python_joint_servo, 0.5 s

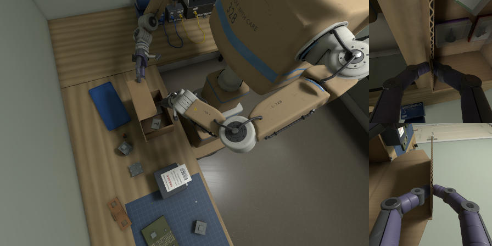R joints 35 40 -68 83 -4 30 51, 455 -78 226, 38 92 -4, 11 -1 99, 0, tips 0 -5 145, 0 8 146. L joints 63 12 -100 82 -37 -16 -38, 370 -25 73, 12 -51 -85, 99 -3 16, 0, tips 0 7 145, 0 -6 145. Torso joints 626. Base. Camera 511 355 828, -23 -29 -93, -91 41 10
right.servo_j([0.612, 0.691, -1.181, 1.455, -0.067, 0.521, 0.886])
right.gripper.move(0.000)
right.move_thumb(0.000, -0.005, 0.145)
right.move_index(0.000, 0.008, 0.146)
left.servo_j([1.102, 0.208, -1.748, 1.425, -0.654, -0.279, -0.656])
left.gripper.move(0.000)
left.move_thumb(0.000, 0.007, 0.145)
left.move_index(0.000, -0.006, 0.145)
torso.move(0.626)
base.move(0.000, 0.000, 0.000)

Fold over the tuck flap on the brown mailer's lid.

right.servo_j([0.635, 0.715, -1.147, 1.508, -0.147, 0.463, 1.039])
right.move_thumb(0.000, 0.000, 0.142)
right.move_index(0.000, -0.002, 0.141)
left.servo_j([1.105, 0.212, -1.747, 1.435, -0.657, -0.283, -0.652])
left.move_thumb(0.000, 0.000, 0.142)
left.move_index(0.000, 0.003, 0.141)
